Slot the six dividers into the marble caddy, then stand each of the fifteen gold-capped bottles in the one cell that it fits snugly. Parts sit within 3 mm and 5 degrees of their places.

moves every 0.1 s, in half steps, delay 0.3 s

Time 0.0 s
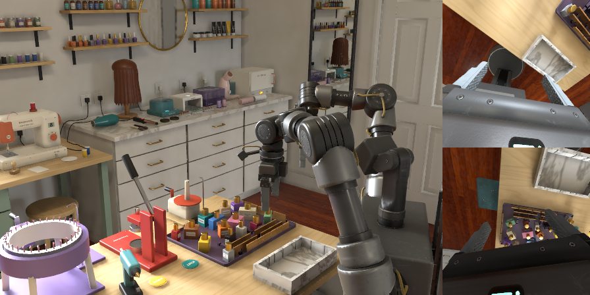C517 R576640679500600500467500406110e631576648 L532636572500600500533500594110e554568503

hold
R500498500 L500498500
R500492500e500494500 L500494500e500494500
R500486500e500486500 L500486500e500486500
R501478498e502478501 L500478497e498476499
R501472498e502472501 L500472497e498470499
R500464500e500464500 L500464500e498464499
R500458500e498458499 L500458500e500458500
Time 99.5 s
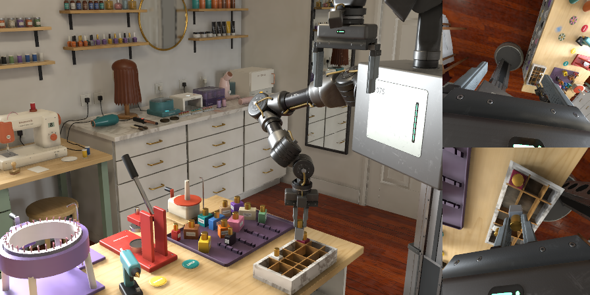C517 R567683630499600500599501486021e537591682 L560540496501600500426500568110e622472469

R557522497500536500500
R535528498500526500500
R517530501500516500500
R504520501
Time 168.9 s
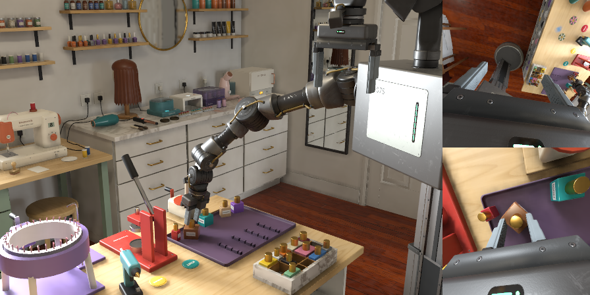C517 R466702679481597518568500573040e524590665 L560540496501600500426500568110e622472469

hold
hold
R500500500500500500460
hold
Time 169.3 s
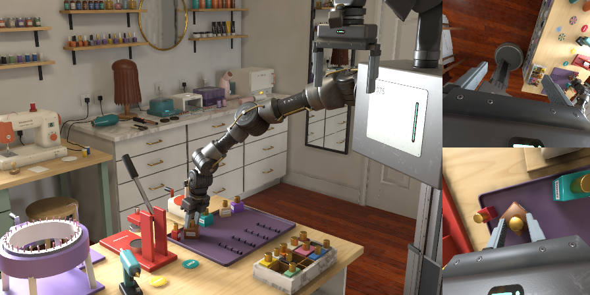C517 R466705679481597518568500573040e524594662 L560540496501600500426500568110e622472469

R500500500
hold
hold
hold
R500486500
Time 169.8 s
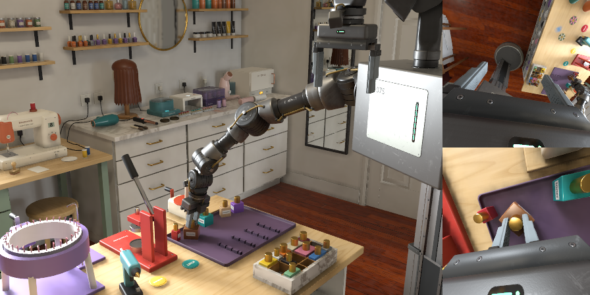C517 R466705679481597518568500573025e524594662 L560540496501600500426500568110e622472469

R500464500
R503436497500498500500
R510412490500492500500
R524404476500486500500
R541410459498480499500
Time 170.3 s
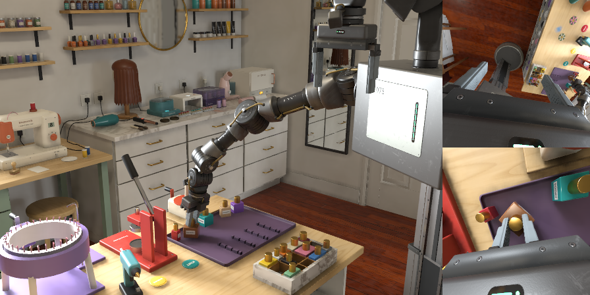C517 R466702680481597518568500573025e524591664 L560540496501600500426501568110e622472469

R555424441498476499500
R566436430498474499500
R575450422500474500500
R579460417501476498500
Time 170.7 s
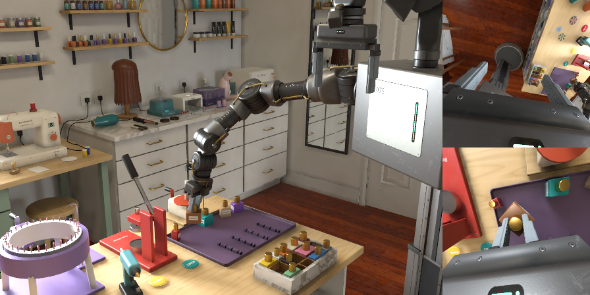C517 R470685675479596516561500579025e528574677 L560540496501600500426501568110e622472469

R580468416501476498500
R580472416498476499500
R582476414498476499500
R582480414498478499500
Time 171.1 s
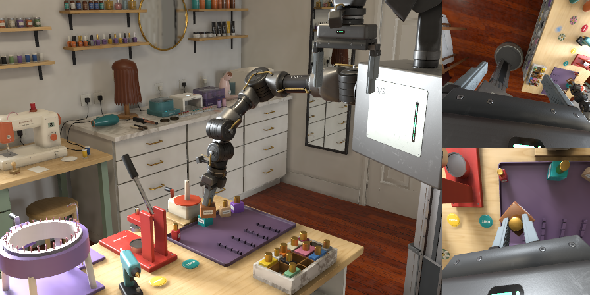C517 R485673660476596512546500589025e534567686 L560540496501600500426501568110e622472469

R584482411501478498500
R583484413501478498500e459502452
R583488413500476500500e452504441
R583490413498476499500e446508426
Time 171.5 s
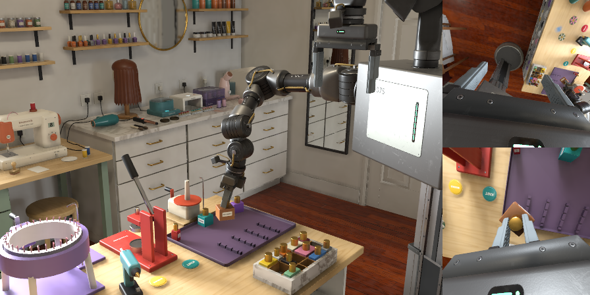C517 R501668643475596508531501595025e534566686 L560540496501600500426501568110e622472469

R585496414500476497500
R583500416501476498500
R582508414500474500500e436526343
R580518416500474500500e444534324
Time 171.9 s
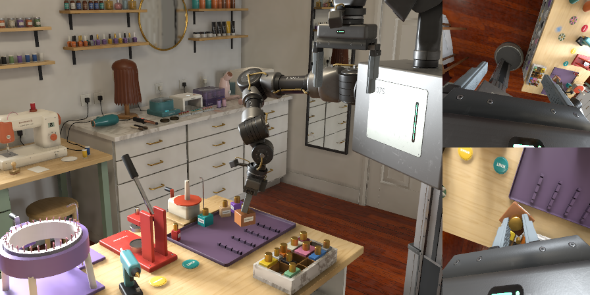C517 R518666625474596503515501599025e524567675 L560540496501600500426501568110e622472469

R571532424501474498500e468550336
R560548438501476498500e491566377
R540562460500480500500e510572446
R523576480498486499500e526578518
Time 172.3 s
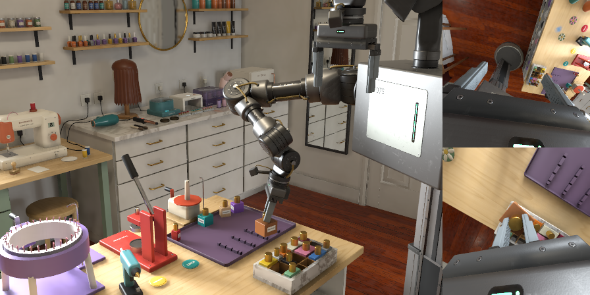C517 R535667608474596499497500600025e512573645 L560540496501600500426501568110e622472469

R509578495e535576559
R500564503499498502500
R497540503
R497516500
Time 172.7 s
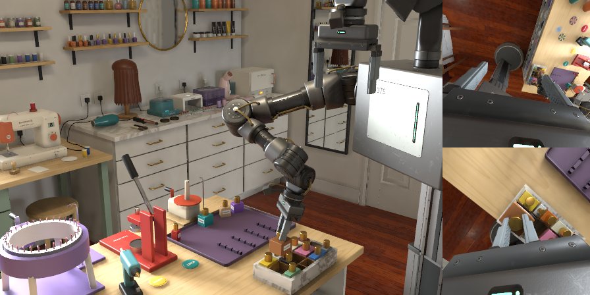C517 R544679598475597496483500599025e512588631 L561540495500600500426500568110e622472469

hold
hold
hold
hold
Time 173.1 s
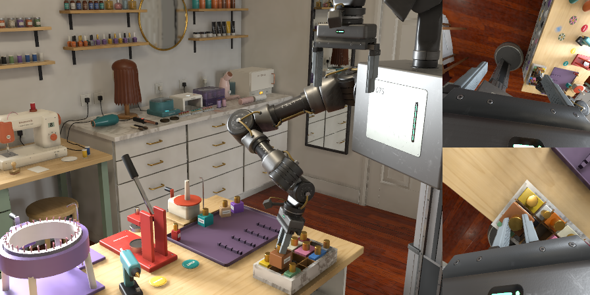C517 R544689598474597495482500598025e517596639 L560540496501600500426501568110e622472469

hold
hold
R500500500
hold
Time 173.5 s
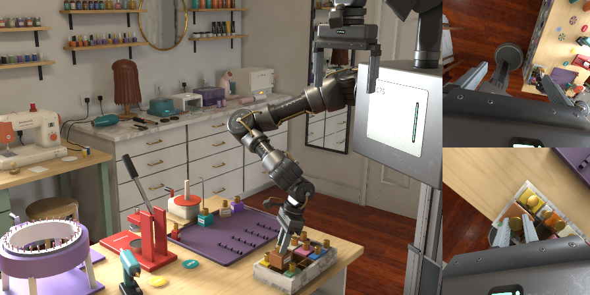C517 R544689598474597495482500598025e517596639 L560540496501600500426500568110e622472469

hold
hold
R502508501
R502518501
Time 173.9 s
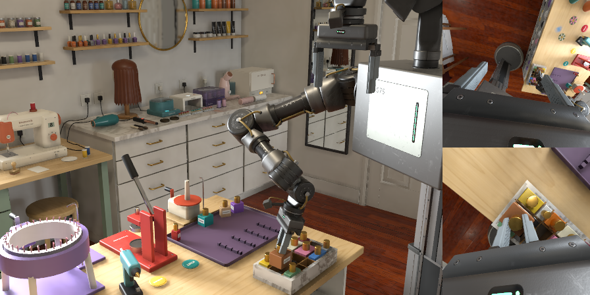C517 R544689598474597495482500598025e517596639 L560540496501600500426500568110e622472469

R502526501
R502530501
R502536501
R502538501
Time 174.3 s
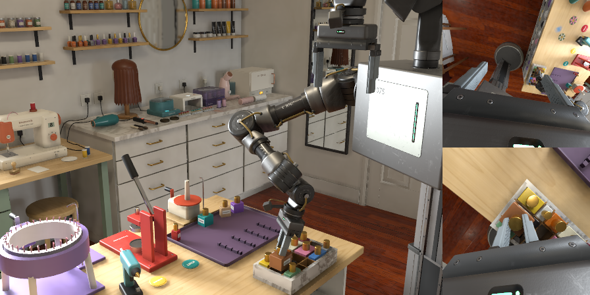C517 R544692598474597495482500598025e518597641 L560540496501600500426500568110e622472469

R500534500
R500524500
R501512498
hold
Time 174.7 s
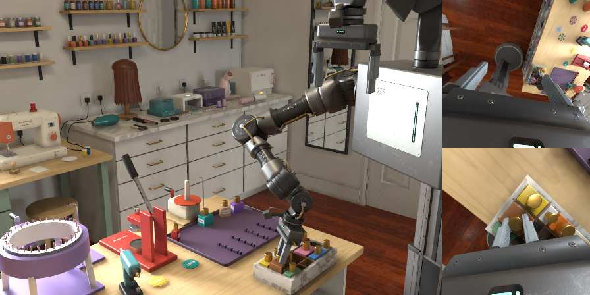C517 R544699599474597496482500598025e521602644 L560540496501600500426500568110e622472469

hold
hold
hold
hold
R503500500
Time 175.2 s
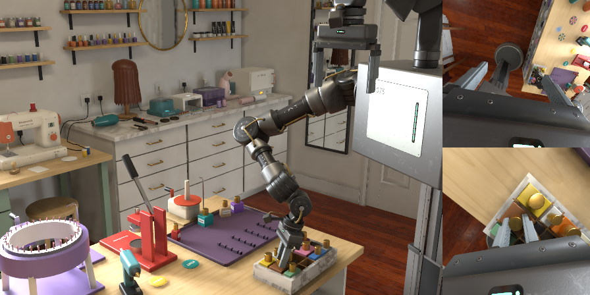C517 R544702598474597495482500598025e522603646 L560540496501600500426500568110e622472469

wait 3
R500500500500500500510
R500500500500500500508
hold
hold
R500486500
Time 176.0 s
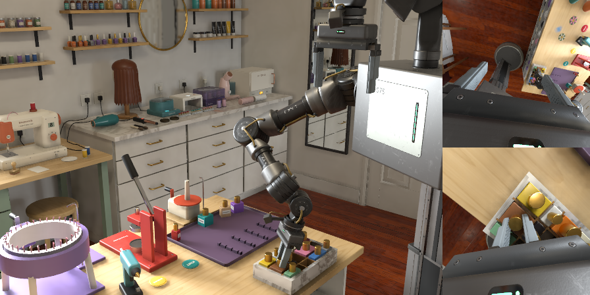C517 R544702598474597495482500598025e522604646 L560540496501600500426500568110e622472469

R501464498
R500436500500502500500e475468470
R500412503500508500500e463452444
R493402515500516503500e449428426
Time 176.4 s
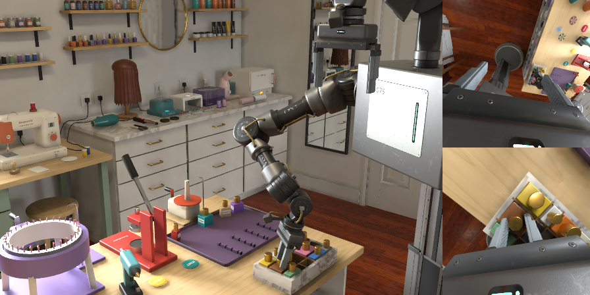C517 R544701598474597495482500598033e522603646 L560540496501600500426500568110e622472469

R484408533500526503500e455410428
R476422555503534503500e458400456
R471438577503538503500e477412512
R466452593503540503500e497428577
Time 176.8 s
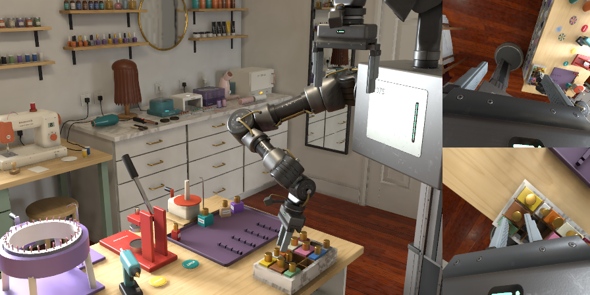C517 R544685599474596495487501599033e515594637 L560540496501600500426501568110e622472469

R464464605502542501500e523446637
R462474611500542503503e548456667
R461478612502542504500e568462670
R461482612502540504500e590470665
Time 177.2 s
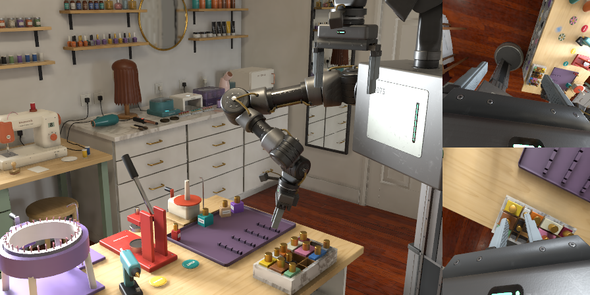C517 R539671613472596503512500599033e511576640 L560540495501600500426500568110e622472469

R461486612503538503500e606480655
R461490615502538501500e610482632 Le502504501
R460490614500538503500e607482606
R460496614500538503500e599492582
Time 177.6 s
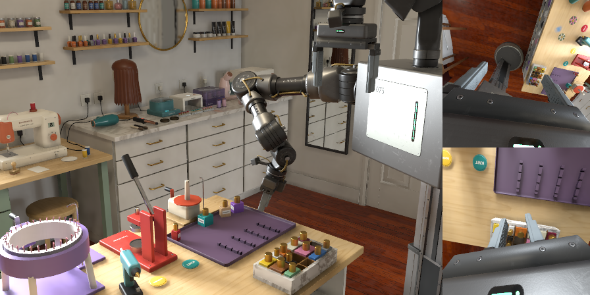C517 R531666636472595512541500591036e524568674 L560540496500600500426501568110e622472469

R460496614503536503500e580492560
R461498615503536503500e567490544
R461498612503536503500
R462502611503536503500
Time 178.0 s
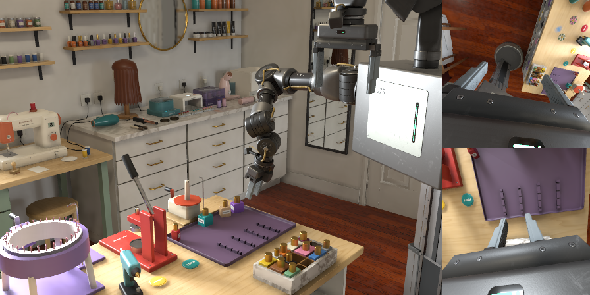C517 R523665659476595520564500577036e546565697 L561540496500600500426500568110e622472469

R461504612503538503500
R464508612503540503500
R464510612503540503500
R464514609503540503500
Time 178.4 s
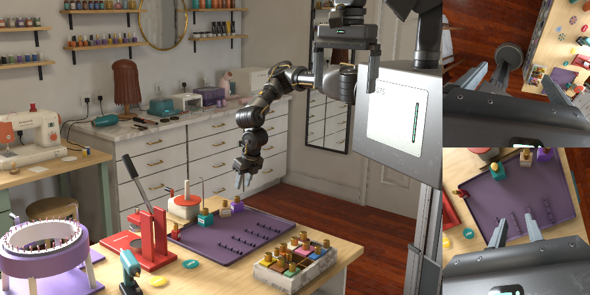C517 R515665683481594527581500558036e557563704 L561540496501600500426500568110e622472469

R464518605503540503500
R468526597504540501500
R470534589504540501500e444518465
R475544572504538501500
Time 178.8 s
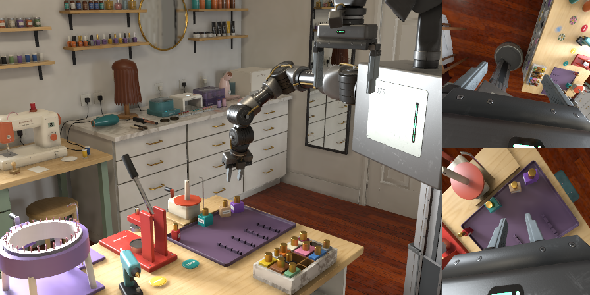C517 R508667706488594533594500533036e558564705 L560540496500600500426500568110e622472469

R480554553504536501500
R491572534503528500500
R494586513502516501500
R499582502
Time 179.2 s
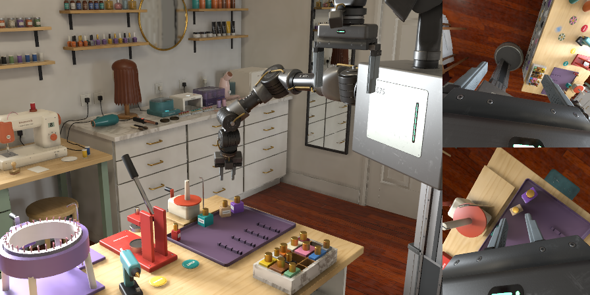C517 R502674724498593537600500506036e548567698 L561540496500600500426500568110e622472469

R503568497
R503542497500500500500
R501520498
hold
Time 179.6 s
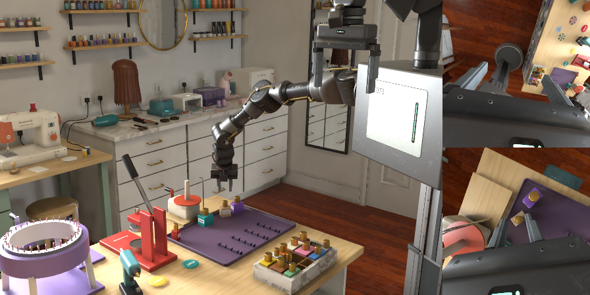C517 R500689729503592538600500492036e539581688 L560540496501600500426500568110e622472469

hold
hold
R500518497
R498538496
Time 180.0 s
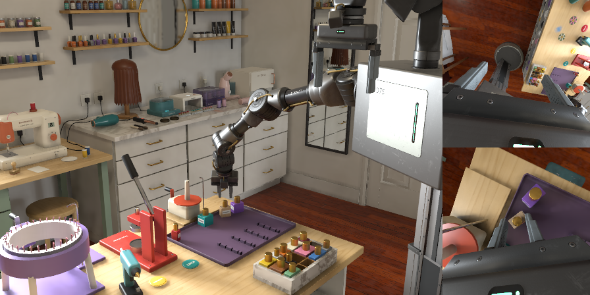C517 R500695729503593538600500492036e538586685 L560540496501600500426500568110e622472469

R498544496
R498536499
R500524500
R501514498
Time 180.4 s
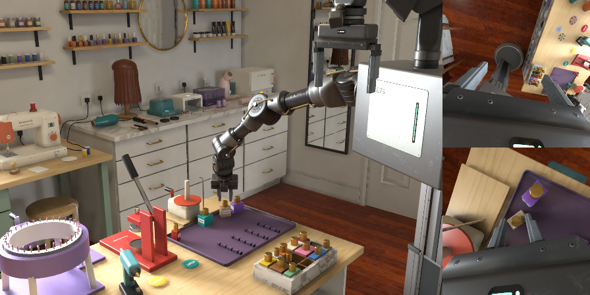C517 R500700729503593538600500492036e537590682 L561540496500600500426500568110e622472469

hold
hold
hold
R500500500500500500464
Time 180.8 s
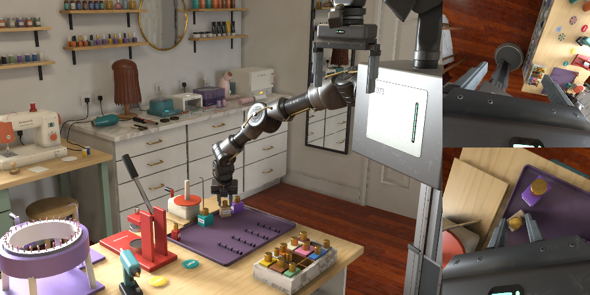C517 R500705728503593538600500492036e537596678 L560540496501600500426500568110e622472469

hold
hold
hold
hold
hold
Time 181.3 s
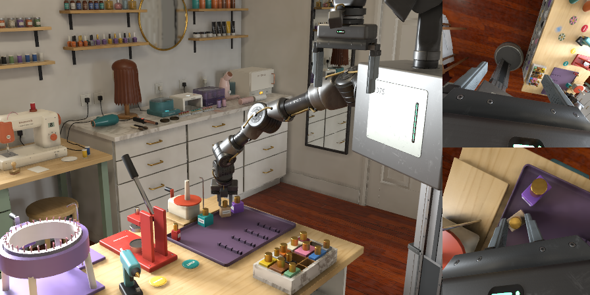C517 R500705728503593538600500492028e537597678 L560540496501600500426500568110e622472469

R500486500
R500466500
R500438500
R500414500
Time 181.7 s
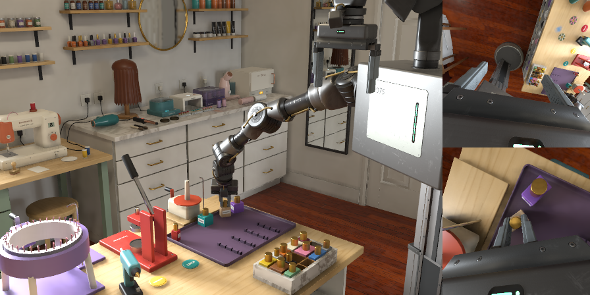C517 R500705728503593538600500492021e537597678 L560540496501600500426500568110e622472469

R504402498e517406552
R505404494500498500500
R511416483501496498500
R520432465500494497500
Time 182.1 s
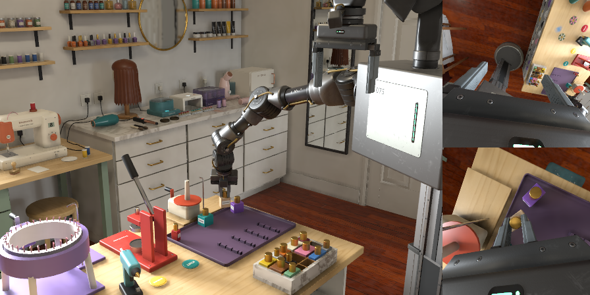C517 R500691729503592538600501492021e538584686 L560540496501600500426501568110e622472469

R531446443498492499500
R544458423500490500500
R551468408500488500500
R555478403500488500500
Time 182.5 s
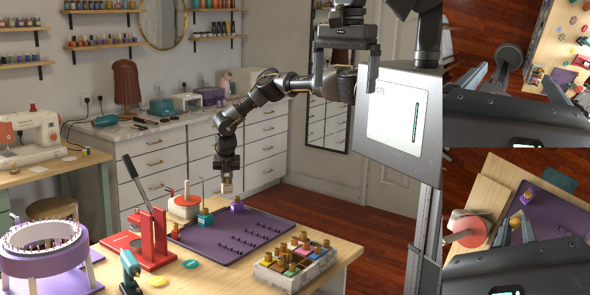C517 R503675723502592538600500495021e545569696 L560540496501600500426501568110e622472469

R555488400498490499500
R555494400500490497500
R555498400500490497500
R557500400501490498500e465504480
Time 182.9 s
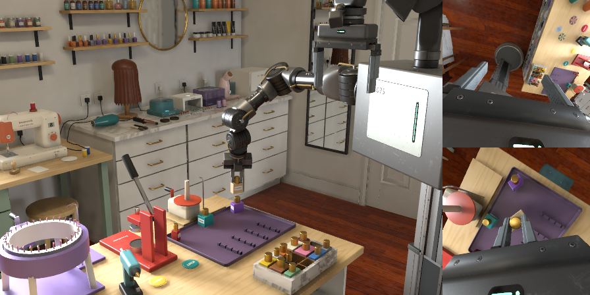C517 R513669705498592538600501504021e553565702 L561540496501600500426501568110e622472469

R557502400500492500500
R557504400498492499500
R557506400500492497500
R557508400500492497500e418526424
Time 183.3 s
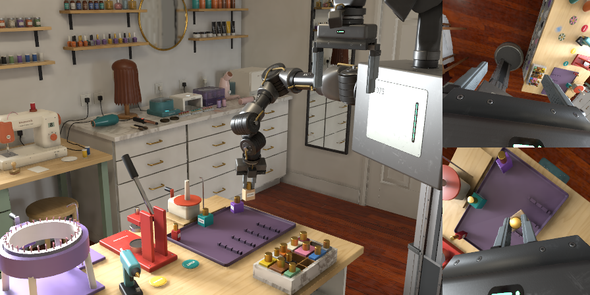C517 R524668685495592538599501511021e550565700 L560540496501600500426501568110e622472469

R555510400498492499500e405522398
R555510400500490500500e389518364
R555508400501490498500e388522330
R556508401501492498500e403530301
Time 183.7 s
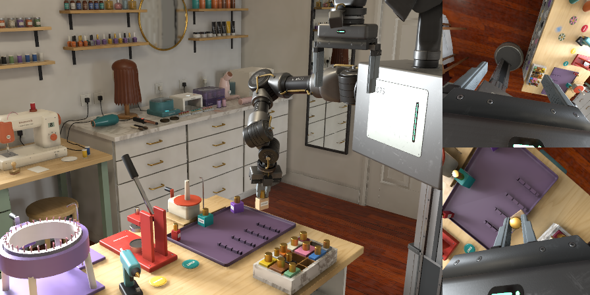C517 R536669665493592537599500517021e537569689 L561540496500600500426501568110e622472469

R556510401501492498500e427538285
R557514400501492498500e453540265
R558516403500492500500e485546273
R556518401500490500500e515546284
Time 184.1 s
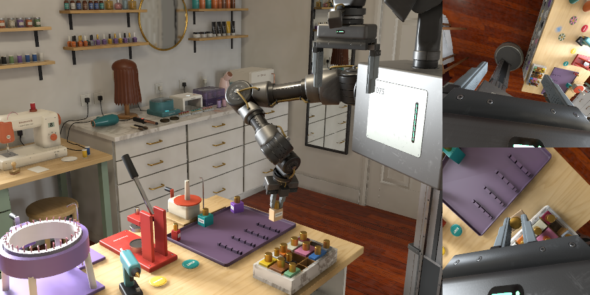C517 R547671644490592537597501523021e516574656 L560540496501600500426501568110e622472469

R556522404500488500500e536544311
R554530405500488500500e551538331
R549538416498490499500e555536375
R537546435498490499500
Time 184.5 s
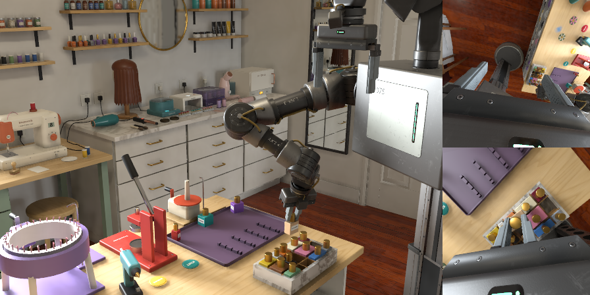C517 R558675624488592537595500530021e511584610 L560540496501600500426501568110e622472469

R523546459498492499500
R511546480500494500500
R504534495
R500518500
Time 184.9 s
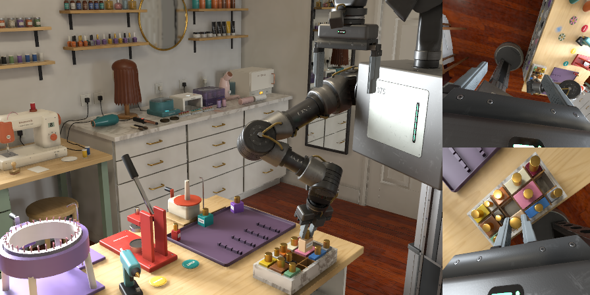C517 R567683609486592536593500537021e522592583 L561540496500600500426500568110e622472469

hold
hold
hold
R500508500
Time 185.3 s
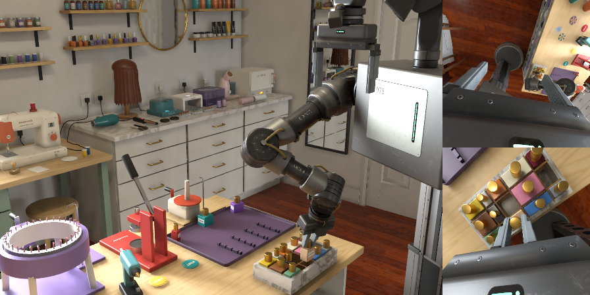C517 R568689607485592535592500539021e524597583 L560540496501600500426501568110e622472469

R500516500
R500526500
R500532500
R500538500
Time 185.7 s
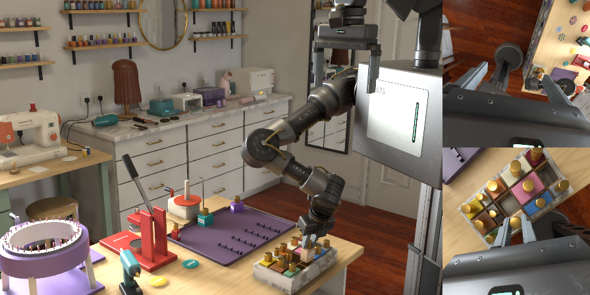C517 R568690607485592535592500539021e524598583 L561540496501600500426500568110e622472469

R500538500
R502534501
R500526500
R501514498
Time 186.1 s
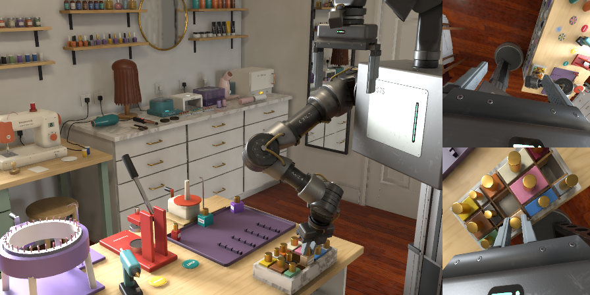C517 R568697607485592536592500539021e525602586 L560540496501600500426500568110e622472469

hold
hold
hold
R500500500500500500510
